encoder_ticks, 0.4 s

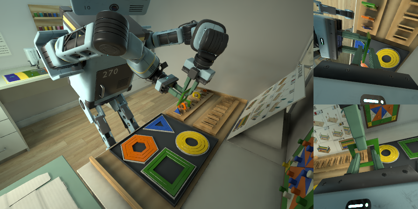R joints 138 -6 -121 115 -144 95 133, 506 50 956, 94 1 -34, 1 -100 0, 33. L joints 131 11 -99 66 120 -100 146, 525 51 987, -34 -1 -94, 94 0 -34, 20. Torso joints 386. Base. Camera 790 -460 1253, -56 65 -51, 76 65 -1
3615,1975,675,3352,410,3132,3556,33,3537,2172,919,2804,3418,912,3708,20,386,0,0,2048

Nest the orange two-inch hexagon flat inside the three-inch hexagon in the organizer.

3615,2048,669,3398,427,3075,3539,37,3544,2186,928,2815,3401,894,3629,20,386,0,0,2048
